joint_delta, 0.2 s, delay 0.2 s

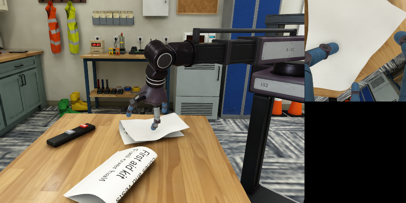R joints 16 109 109 -20 -93 99, 647 -254 954, -14 -31 -94, -40 -85 34, 115, tips 0 -40 146, 68 39 147, -68 39 147. Torso joints 705. Camera 1148 289 1260, -65 -69 -31, -73 68 1

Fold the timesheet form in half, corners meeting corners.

R498498498499506483501t500500500i500500500m500500500
